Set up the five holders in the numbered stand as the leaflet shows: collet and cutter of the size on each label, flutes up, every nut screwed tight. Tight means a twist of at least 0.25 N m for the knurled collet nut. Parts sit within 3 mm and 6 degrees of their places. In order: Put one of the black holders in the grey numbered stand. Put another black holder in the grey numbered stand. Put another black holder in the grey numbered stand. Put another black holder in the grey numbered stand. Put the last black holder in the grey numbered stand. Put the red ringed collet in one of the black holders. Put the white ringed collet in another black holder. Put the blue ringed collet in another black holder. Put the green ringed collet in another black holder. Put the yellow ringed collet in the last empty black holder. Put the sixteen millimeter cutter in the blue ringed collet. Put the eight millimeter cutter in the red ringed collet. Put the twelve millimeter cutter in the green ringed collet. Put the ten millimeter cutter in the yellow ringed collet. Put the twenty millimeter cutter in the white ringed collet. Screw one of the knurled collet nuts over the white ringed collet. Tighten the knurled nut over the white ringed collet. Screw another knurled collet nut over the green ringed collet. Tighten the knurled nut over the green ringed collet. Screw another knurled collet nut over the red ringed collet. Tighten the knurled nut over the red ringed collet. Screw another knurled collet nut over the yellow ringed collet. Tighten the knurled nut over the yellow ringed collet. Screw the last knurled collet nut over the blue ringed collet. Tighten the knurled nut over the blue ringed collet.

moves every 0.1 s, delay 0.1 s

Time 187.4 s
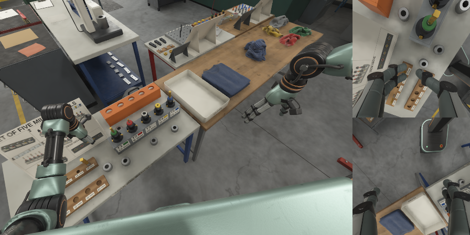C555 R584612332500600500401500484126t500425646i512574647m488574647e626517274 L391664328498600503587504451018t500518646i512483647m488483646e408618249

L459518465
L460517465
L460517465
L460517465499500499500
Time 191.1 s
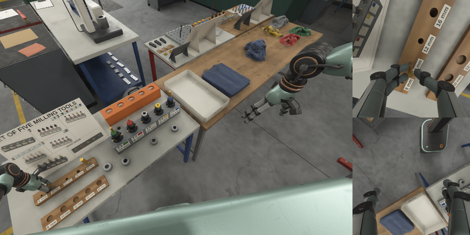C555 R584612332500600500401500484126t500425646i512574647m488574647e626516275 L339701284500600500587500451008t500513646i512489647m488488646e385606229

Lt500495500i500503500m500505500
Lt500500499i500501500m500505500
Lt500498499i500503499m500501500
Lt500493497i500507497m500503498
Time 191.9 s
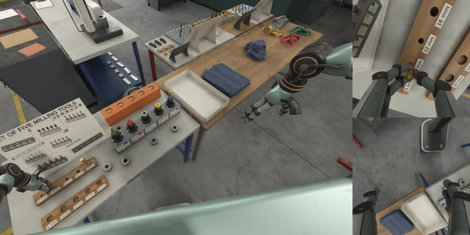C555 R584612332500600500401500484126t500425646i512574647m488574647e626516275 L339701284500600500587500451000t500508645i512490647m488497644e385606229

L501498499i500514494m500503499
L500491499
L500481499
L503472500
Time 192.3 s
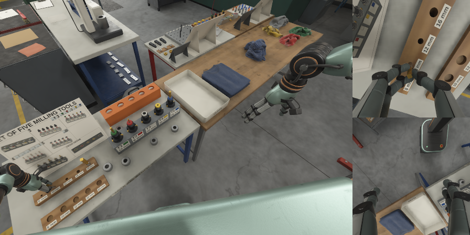C555 R584612332500600500401500484126t500425646i512574647m488574647e626516275 L339699284500600500587500451000t500508645i512489647m488498644e384605227

L507467502
L517472506500501499500
L528479511500502499500
L540485516t500492496i500513494m500501499
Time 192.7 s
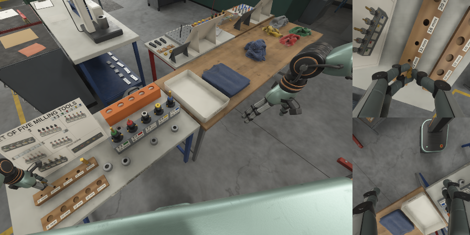C555 R584612332500600500401500484126t500425646i512574647m488574647e626516275 L342688286500600500587500450000t500507645i512489647m488499644e380601221

L547486520500502500500t500496498i500510496m500498500
L551487522500502500500t500497499i500509497m500497501
L552486522500503500500
L552486522
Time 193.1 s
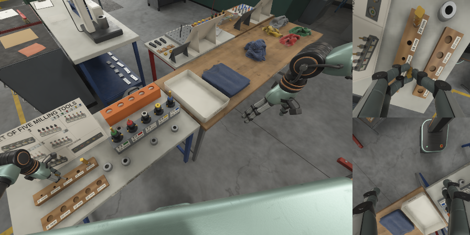C555 R584612332500600500401500484126t500425646i512574647m488574647e626516275 L363682295500600500585500448000t500509645i512490647m488496644e386607220

L552487522500502499500
L552487522500502499500
L551487522500503500500
L552487522
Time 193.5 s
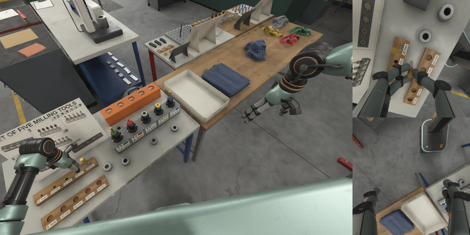C555 R584612332500600500401500484126t500425646i512574647m488574647e626516275 L382677303500600500584500445000t500509646i512490648m488496645e395615224

L551487522500502499500
L549487521500502499500
L545488519500502500500
L539490516500502500500
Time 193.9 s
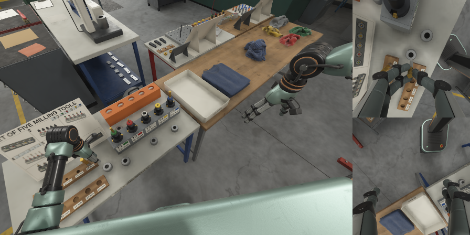C555 R584612332500600500401500484126t500425646i512574647m488574647e626516275 L403672312500600500582500443000t500509646i512490648m488496645e413624234

L533492513500502500500
L525497510
L519502507500501500500
L510505503
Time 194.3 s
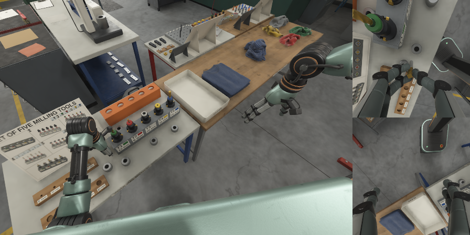C555 R584612332500600500401500484126t500425646i512574647m488574647e626516275 L417669319500600500580500441000t500509646i512490648m488496645e428627241

L504506501
L500505499
L499502499
hold
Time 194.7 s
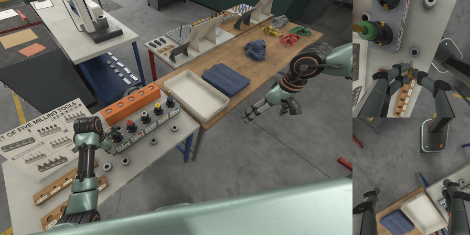C555 R584612332500600500401500484126t500425646i512574647m488574647e626517275 L420672320500600500580500440000t500509646i512490648m488496645e432627242

R500499498
hold
hold
hold
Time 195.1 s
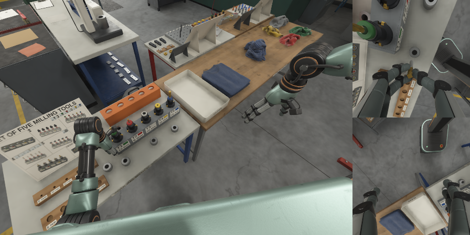C555 R584612332500600500401500484126t500425646i512574647m488574647e626517275 L420672320500600500580500440000t500509646i512490648m488496645e432627242

L498499498
hold
hold
hold
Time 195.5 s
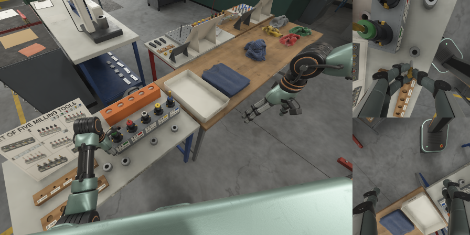C555 R584612332500600500401500484126t500425646i512574647m488574647e626517275 L420672320500600500580500440000t500509646i512490648m488496645e432627242

B502497500
B507488500
B515476500
L503499502 B522464500
B528455500
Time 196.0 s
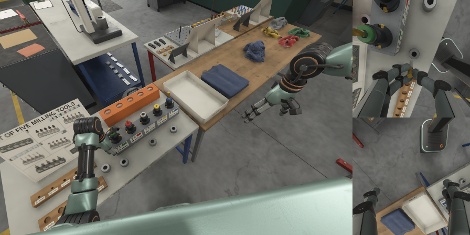C554 R585611333500600500401500484126t500425646i512574647m488574647e628516277 L421672321501600500580500440000t500509646i512490648m488496645e434627244

B532449500
B534446500
B532448501
Li500509495 B529453501
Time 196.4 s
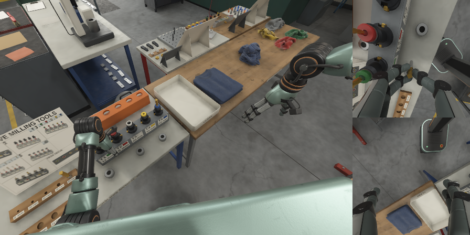C555 R584612332500600500401500484126t500425646i512574647m488574647e625516274 L420672320500600500580500440000t500509646i512490648m488496645e431627242

B524461500
B518472500
B511483500
hold
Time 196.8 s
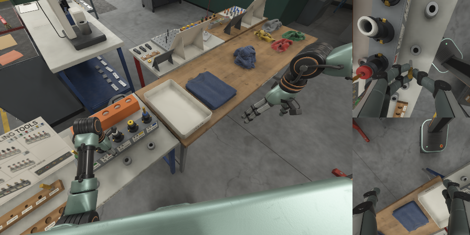C555 R583612331500600500401499484126t500425646i512574647m488574647e624517273 L419672319500600500580500440000t500509646i512490647m488496645e430627241

hold
hold
hold
hold
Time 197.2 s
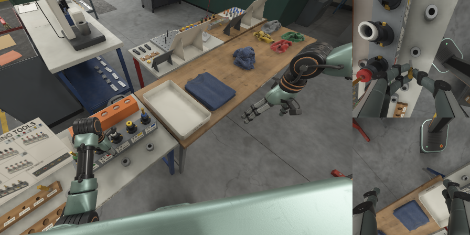C555 R584611332500600500401500484126t500425646i512574647m488574647e627517275 L420672320500600500580500440000t500509646i512490647m488496645e432627242

hold
hold
hold
hold
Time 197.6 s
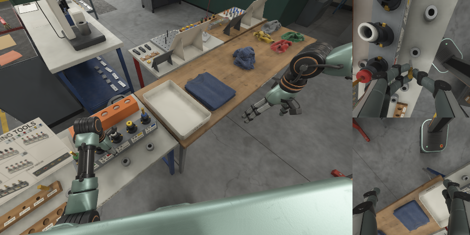C555 R584612332500600500401500484126t500425646i512574647m488574647e625517274 L420672320500600500580500440000t500509646i512490647m488496645e431627242

hold
L501496506
L504493516501500500500
L508488528
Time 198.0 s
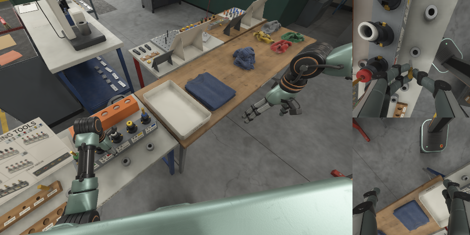C555 R584612332500600500401500484126t500425646i512574647m488574647e626517275 L420671322500600500580500440000t500509646i512490647m488496645e433627246

L511484537502500501500
L512480544503500501500
L513480546503500501500
L512479546503500501500
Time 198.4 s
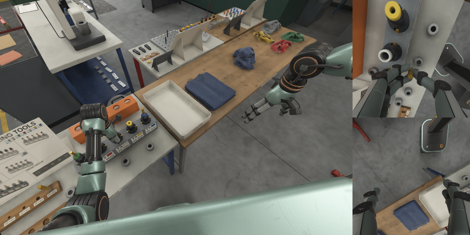C555 R584612332500600500401500484126t500425646i512574647m488574647e626517274 L424666335499600502580502440000t500509646i512490647m488496645e436623256

L512481542i500509497m500501500
L510484536502500501500t500494497i500510496
L508486531502500501500
L506492523502500500500t500493497i500511495m500502499
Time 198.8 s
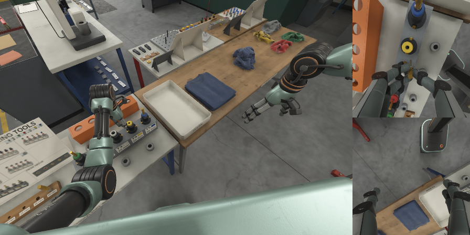C555 R584612332500600500401500484126t500425646i512574647m488574647e626517274 L429658354498600505580505440000t500509646i512490647m488496645e440614273

L504497518502500500500
L502504509
L500505503
L499504499501500500500t500495498i500510496m500499500
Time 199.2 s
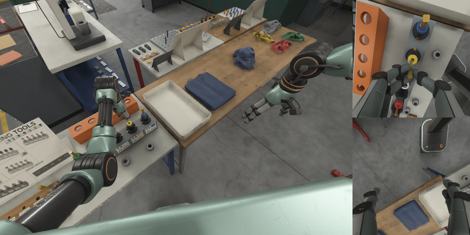C555 R584612332500600500401500484126t500425646i512574647m488574647e626517274 L431657362497600506580506440000t500509645i512490647m488497644e441609279

Lt500496499i500509497
Lm500499501
hold
hold
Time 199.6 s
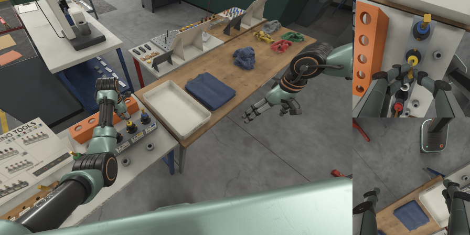C555 R584612332500600500401500484126t500425646i512574647m488574647e626517274 L431658362497600507580506440000t500509646i512490647m488496644e441610279

hold
L499499498
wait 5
L500501500495500499500
L501502500491500498500
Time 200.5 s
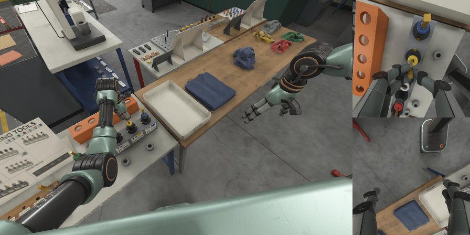C555 R584612332500600500401500484126t500425646i512574647m488574647e626517274 L432659362498600505580505440000t500509646i512490647m488496645e441609280

L501500501493500498500t500494497i500509496
L500500500497500499500m500501499
hold
hold
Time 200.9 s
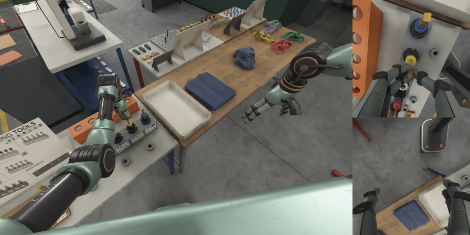C555 R584612331500600500401500484126t500425646i512574647m488574647e626517274 L432659362499600498580499440000t500509645i512490647m488497644e440605284

L499498497i500510496
hold
hold
hold
